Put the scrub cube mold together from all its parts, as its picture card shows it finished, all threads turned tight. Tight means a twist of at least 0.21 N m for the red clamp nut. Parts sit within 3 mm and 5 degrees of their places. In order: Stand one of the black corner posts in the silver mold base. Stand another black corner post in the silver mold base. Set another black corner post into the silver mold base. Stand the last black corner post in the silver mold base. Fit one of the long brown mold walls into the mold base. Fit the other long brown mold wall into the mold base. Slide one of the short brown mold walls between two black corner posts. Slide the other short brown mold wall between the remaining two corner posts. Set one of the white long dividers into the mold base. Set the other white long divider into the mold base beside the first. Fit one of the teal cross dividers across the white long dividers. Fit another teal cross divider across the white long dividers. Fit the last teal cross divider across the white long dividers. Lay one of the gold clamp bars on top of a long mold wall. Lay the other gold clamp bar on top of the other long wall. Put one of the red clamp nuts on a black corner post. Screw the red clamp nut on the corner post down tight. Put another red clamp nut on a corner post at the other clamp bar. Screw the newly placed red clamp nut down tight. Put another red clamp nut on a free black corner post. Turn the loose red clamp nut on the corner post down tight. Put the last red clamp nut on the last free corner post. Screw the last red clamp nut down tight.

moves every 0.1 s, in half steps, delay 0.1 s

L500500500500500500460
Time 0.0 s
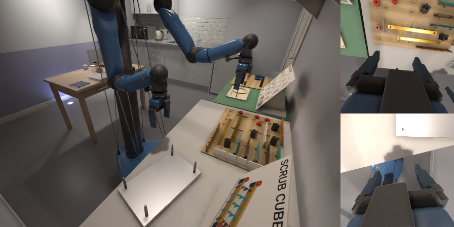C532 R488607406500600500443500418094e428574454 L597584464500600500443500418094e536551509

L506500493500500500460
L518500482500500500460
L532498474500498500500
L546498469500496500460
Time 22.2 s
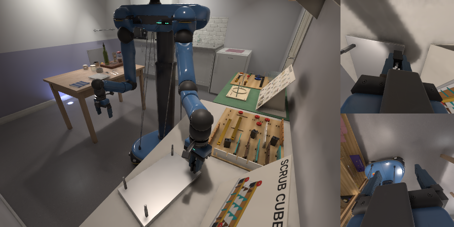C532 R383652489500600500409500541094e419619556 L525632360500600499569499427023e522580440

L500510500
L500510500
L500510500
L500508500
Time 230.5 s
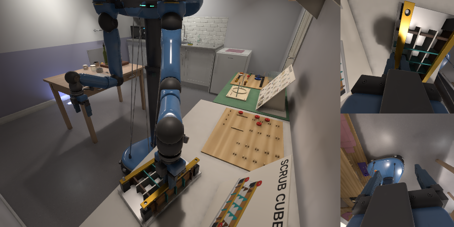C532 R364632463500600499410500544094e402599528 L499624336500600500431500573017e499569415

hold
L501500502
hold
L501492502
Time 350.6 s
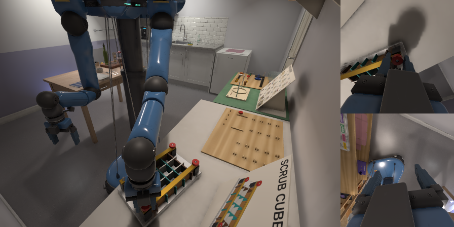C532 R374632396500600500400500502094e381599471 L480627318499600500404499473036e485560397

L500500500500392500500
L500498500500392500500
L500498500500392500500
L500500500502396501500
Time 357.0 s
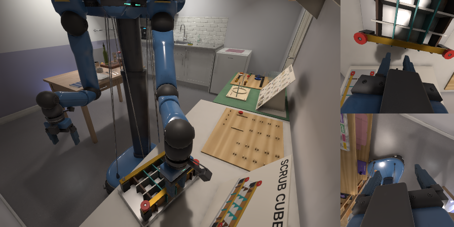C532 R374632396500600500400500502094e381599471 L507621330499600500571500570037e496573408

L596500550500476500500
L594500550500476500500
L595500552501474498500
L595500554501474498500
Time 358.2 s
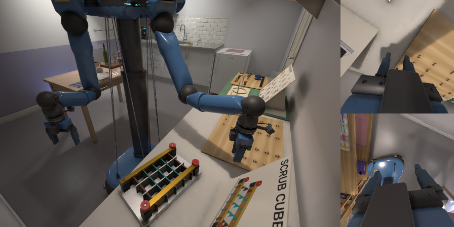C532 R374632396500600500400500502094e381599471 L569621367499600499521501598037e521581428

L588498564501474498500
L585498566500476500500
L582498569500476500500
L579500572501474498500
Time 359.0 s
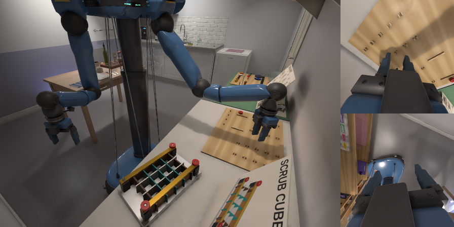C532 R374632396500600500400500502094e381599471 L606621398499600499482501598037e538577439

L565498585501474498500
L560500588500476500500
L555498592500476500500
L547498597501476498500
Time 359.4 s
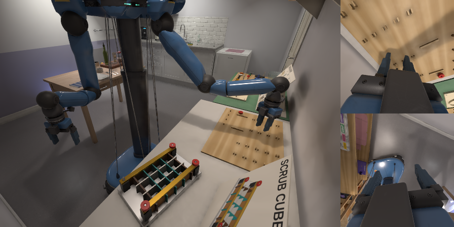C532 R374632396500600500400500502094e381599471 L618621414500600499465500594037e546574447

L540500601501474498500
L531500604500474500500
L521500604500476500500
L508498604500476500500
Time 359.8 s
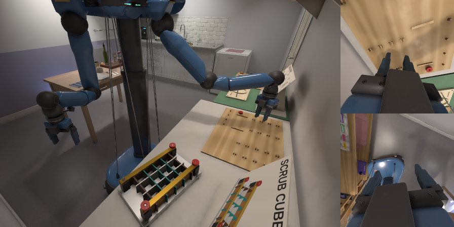C532 R374632396500600500400500502094e381599471 L628621439500600499446501584037e551573456

L499500599502476501500
L493500577502482501500
L491500556500488500500
L489500545500490500500
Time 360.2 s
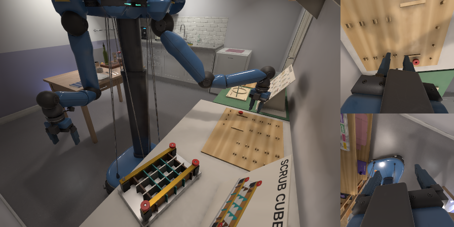C532 R374632396500600500400500502094e381599471 L628621459500600499433501575037e550575466

L489502545502488501500
L484508562502484501500
L480518578500482500500
L481532576500482500500
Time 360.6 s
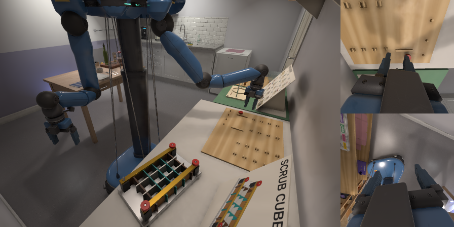C532 R374632396500600500400500502094e381599471 L625623471500600500426500567037e547578471

L485542560500486500500
L491550539
L496550520
L498536508
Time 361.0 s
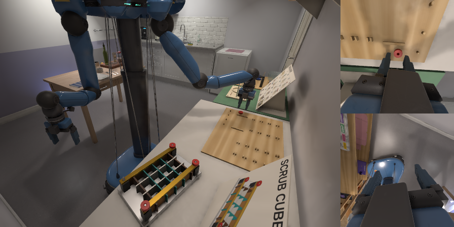C532 R374632396500600500400500502094e381599471 L622632483500600499421500561037e543581476

L499518502
L500506500
hold
hold
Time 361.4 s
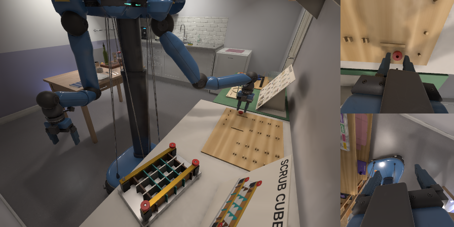C532 R374632396500600500400500502094e381599471 L622636483500600499421500561037e543581477

L498510501501500498500
L498520501502500499500
L500522500
L500518500
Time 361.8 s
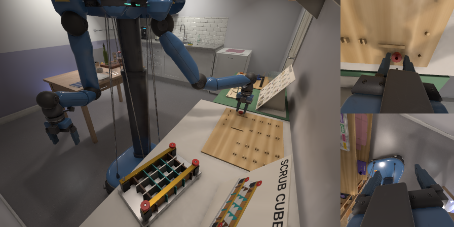C532 R374632396500600500400500502094e381599471 L622639483500600500421500561037e542582476

L500510500
L500504500
hold
L500500500
L500500500500500500463
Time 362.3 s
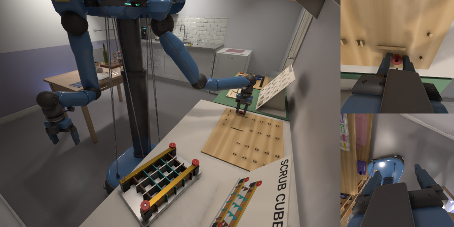C532 R374632396500600500400500502094e381599471 L622642483500600500421500561037e542582476

hold
hold
hold
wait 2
L501482498
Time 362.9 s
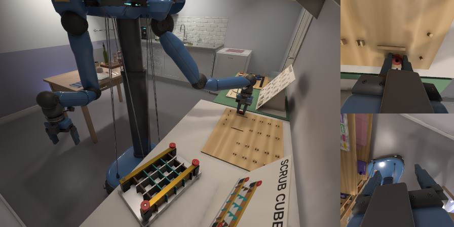C532 R374632396500600500400500502094e381599471 L622642483500600500421500561028e542582476

L500464494
L496454478500498500500
L493450459500494500500
L492454433500480500500
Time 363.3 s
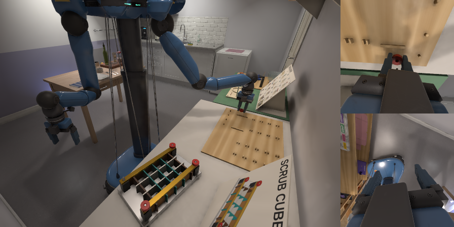C532 R374632396500600500400500502094e381599471 L622635481501600500420500560028e542582475

L492462412499468502500
L490474404499464502500
L490482402500462500500
L491490414498468499500
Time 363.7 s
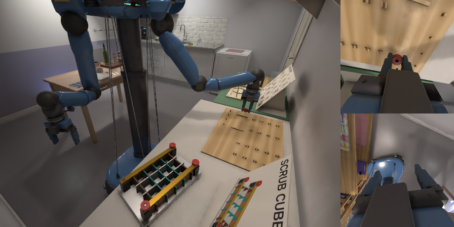C532 R374632396500600500400500502094e381599471 L620627463500600501410500543028e541583468

L492494433498474499500
L495498451498480499500
L496498462500484500500
L494498448500482500500
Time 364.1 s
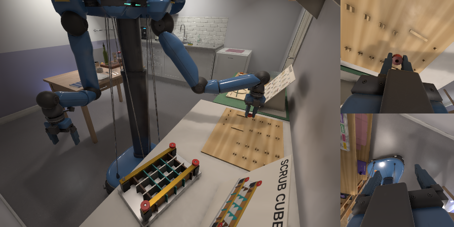C532 R374632396500600500400500502094e381599471 L618625448501600501403501523028e541582462

L489498428500474500500
L483498412500466500500
L478496400498462499500
L473496397498462499500
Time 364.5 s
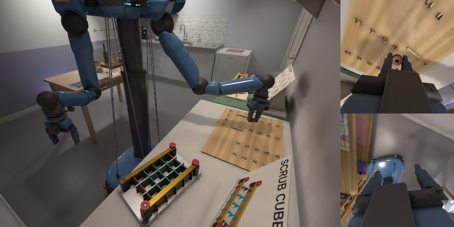C532 R374632396500600500400500502094e381599471 L616625433501600501400501503028e540581456

L468498400498462501500
L463498402498460501500
L461496404500460500500
L454496406500460500500
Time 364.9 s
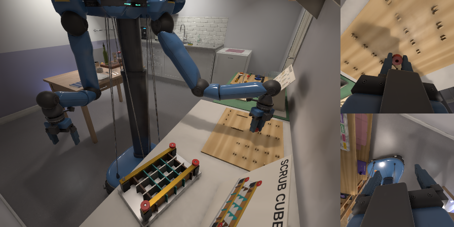C532 R374632396500600500400500502094e381599471 L609625410500600500403500474028e539580446

L449496409498460499500
L442496411498460499500
L437496416500460500500
L433496421499460502500
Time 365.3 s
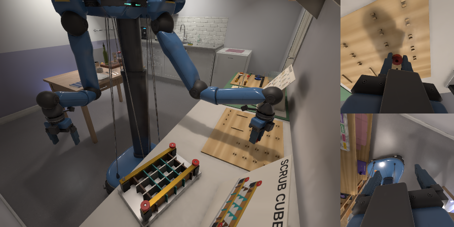C532 R374632396500600500400500502094e381599471 L597624390501600500416501446028e534579437

L428496424498462501500
L423496428498462499500
L419496433500460500500
L416496439499460502500
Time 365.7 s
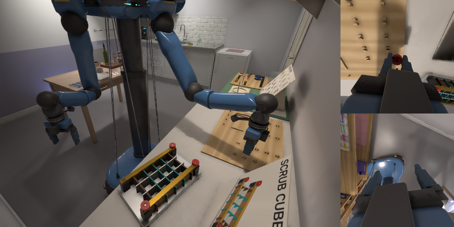C532 R374632396500600500400500502094e381599471 L581623373501600500436501424028e527579430

L413496442499460502500
L409498447500460500500
L405498452500460500500
L404496458498460501500
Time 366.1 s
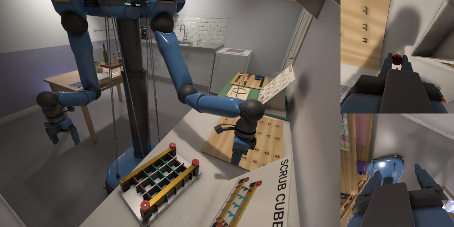C532 R374632396500600500400500502094e381599471 L562623360501600501462501408028e519580425

L403496460498460501500
L402496464500460500500
L399496469500462500500
L397496473499462502500
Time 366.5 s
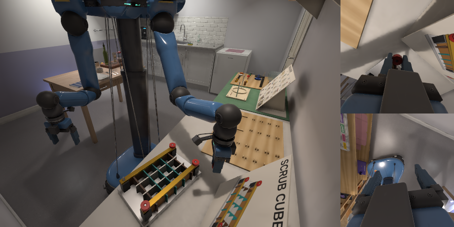C532 R374632396500600500400500502094e381599471 L540622351501600500491500400028e510582422

L397498475499460502500
L398496479500460500500
L397496483500460500500
L394498485499460502500
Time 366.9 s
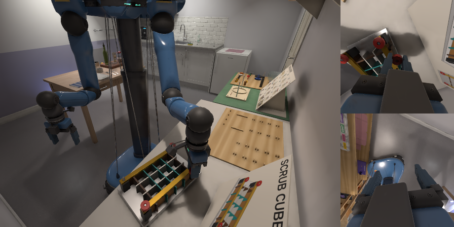C532 R374632396500600500400500502094e381599471 L517621345501600500521500402028e500583421

L396498487499460502500
L394496491500460500500
L396496493500460500500
L395498495499460502500
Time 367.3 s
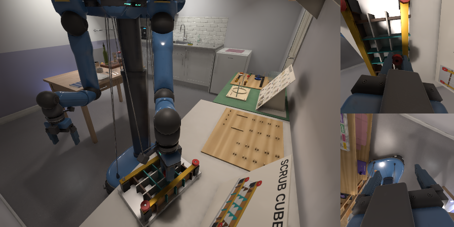C532 R374632396500600500400500502094e381599471 L494621342501600500550500413028e491583419

L395498497499460502500
L399496498500462500500
L404496500500466500500
L423498501499476502500
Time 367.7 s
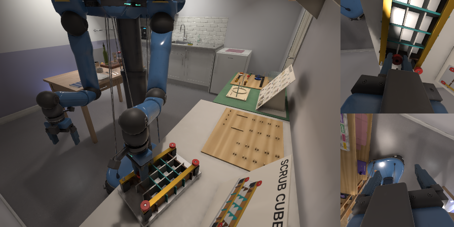C532 R374632396500600500400500502094e381599471 L471620342501600500573500432028e481581418

L446498501499486502500
L468498501
L485498502
hold
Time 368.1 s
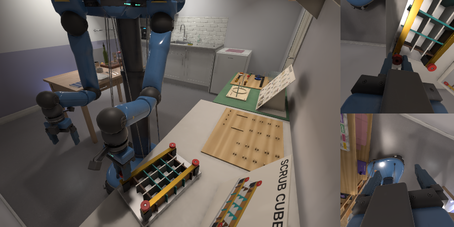C532 R374632396500600500400500502094e381599471 L458620342500600500581500441028e476580417

hold
L500500500
hold
L500500500
L500504500498498499500
L501508498
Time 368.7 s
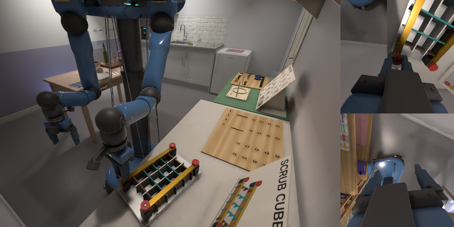C532 R374632396500600500400500502094e381599471 L457620342500600500581500441028e476580417

L501510498
L500510500
L499508502
L500506500
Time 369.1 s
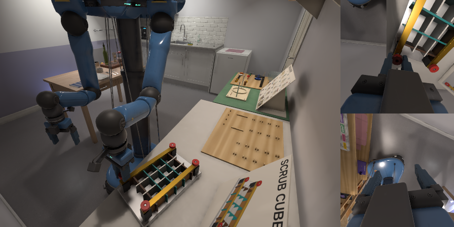C532 R374632396500600500400500502094e381599471 L457622342500600500581500442028e476580418

L500508500
L500510500
L500510500
L500508500
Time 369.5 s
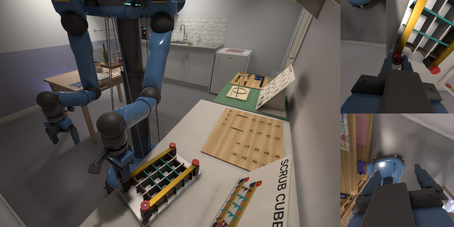C532 R374632396500600500400500502094e381599471 L457624342500600500581500442028e476581418

L500508500
L500506500
L500502500
hold
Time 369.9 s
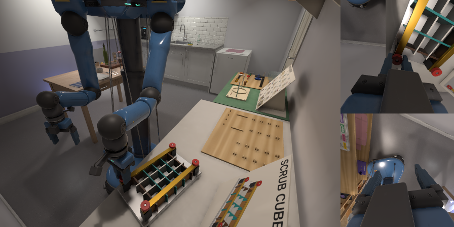C532 R374632396500600500400500502094e381599471 L457626342500600500581500442028e476581419

hold
L500502500501542498500
L500502500501586498500
L500502500501602498500
L500504500501604498500
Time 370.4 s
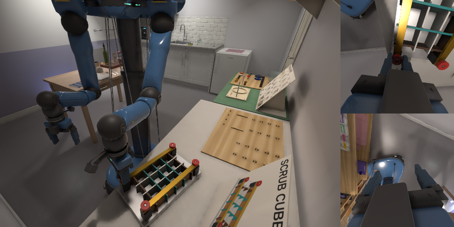C532 R374632396500600500400500502094e381599471 L457626342500600500560500420028e476581418

L500504500501604498500
L500504500500604500500
L500504500500604500500
L500504500501604498500
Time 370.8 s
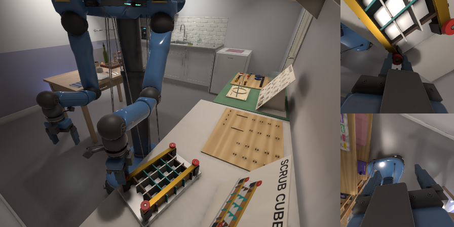C532 R374632396500600500400500502094e381599471 L457626342500600500485500401028e476581418

L500504500501604498500
L500504500500604500500
L499504502500604500500
L499504502501604498500
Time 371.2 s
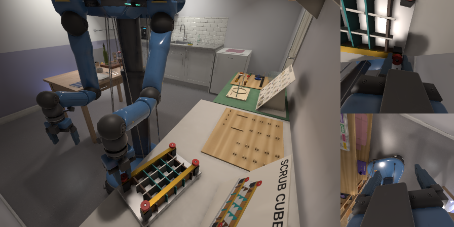C532 R374632396500600500400500502094e381599471 L457626342500600500420500440028e476581418

L499504502501604498500
L499504502501604498500
L499504502501604498500
L500504500501604498500
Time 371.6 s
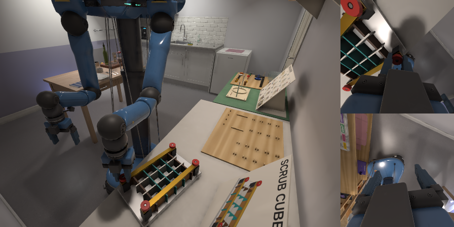C532 R374632396500600500400500502094e381599471 L457626342500600500401500514028e476581418

L500504500501604498500
L500504500501604498500
L502504501501604498500
L502504501501604498500
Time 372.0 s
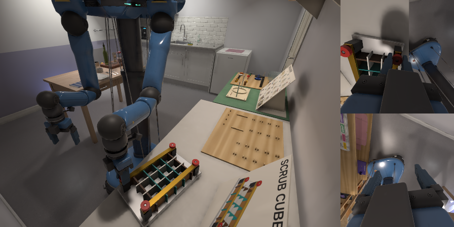C532 R374632396500600500400500502094e381599471 L457626342500600500440500580028e476581418

L500504500501604498500
L500504500499604498500
L500504500499604498500
L500504500501604498500
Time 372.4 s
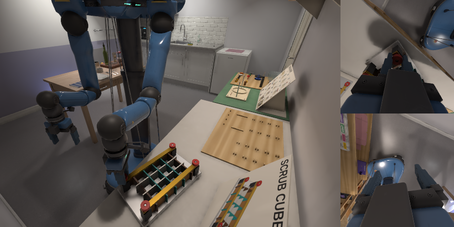C532 R374632396500600500400500502094e381599471 L457626342500600500514500599028e476581418

L500504500500606500500
L500504500500604500500
L500504500501604498500
L500504500500600500500
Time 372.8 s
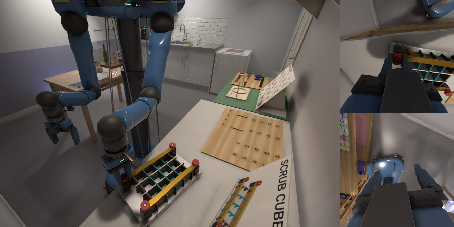C532 R374632396500600500400500502094e381599471 L457626342500600500580500561028e476581418

L500504500500580500500
L500504500501556498510
L500504500501530498508
L500504500500510500500
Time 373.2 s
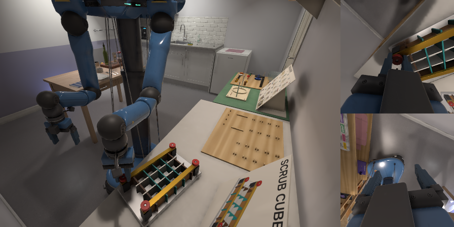C532 R374632396500600500400500502094e381599471 L457626342500600500600500505028e476581418

hold
hold
hold
L500498500500492500500
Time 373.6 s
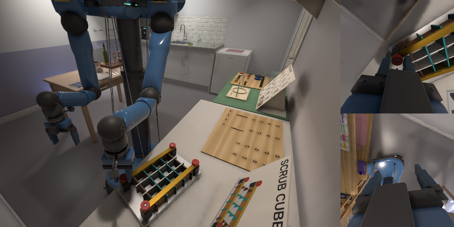C532 R374632396500600500400500502094e381599471 L457627342500600500600500501036e476581419

L500498500500454500500
L500498500500414500500
L500500500500396500500
L500500500500392500500
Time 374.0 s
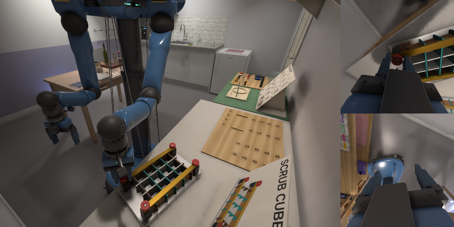C532 R374632396500600500400500502094e381599471 L457626342500600500594500534036e476581418

L500500500500392500500
L500498500498392499500
L499498502498392499500
L501500502500392500500
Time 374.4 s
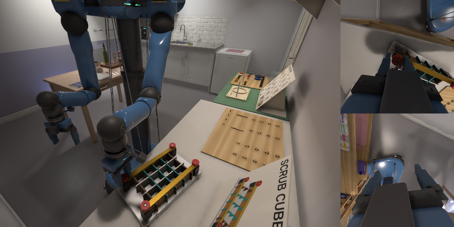C532 R374632396500600500400500502094e381599471 L457626342500600500539500592036e476581418

L502500501500392500500
L500500500500392500500
L500500500499392502500
L500500500499392502500
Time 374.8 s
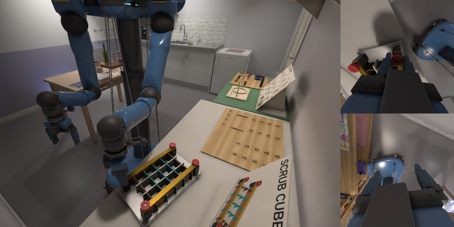C532 R374632396500600500400500502094e381599471 L457626342501600500459500591036e476581419

L500500500500392500500
L500498500500392500500
L500498500500392500500
L500500500500392500500
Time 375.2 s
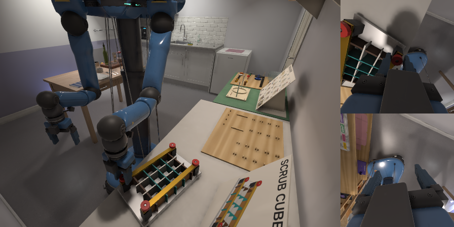C532 R374632396500600500400500502094e381599471 L457626342500600500405500531036e476581418

L499500502500392500500
L500498500498392499500
L500500500498392499500
L500500500499392502500
